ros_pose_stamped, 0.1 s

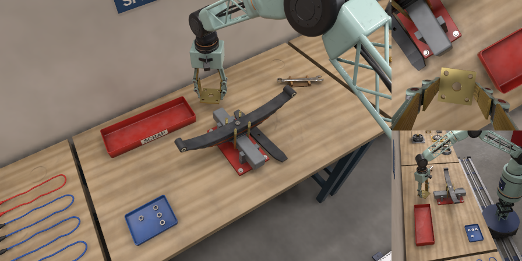R 991 132 92, -2 0 -100, 65 76 -1, 85. Base. Camera 224 538 960, 57 -23 -79, -48 -87 -9
pose: {position: {x: 0.9911, y: 0.1322, z: 0.0920}, orientation: {x: -0.347, y: -0.938, z: 0.003, w: 0.011}}
gripper: {position: 0.0853}
base: {forward: 0.0000, left: 0.0000, turn_left: 0.000}

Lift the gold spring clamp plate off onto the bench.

pose: {position: {x: 0.9911, y: 0.1322, z: 0.0510}, orientation: {x: -0.347, y: -0.938, z: 0.001, w: 0.002}}
gripper: {position: 0.0758}
base: {forward: 0.0000, left: -0.0001, turn_left: 0.000}
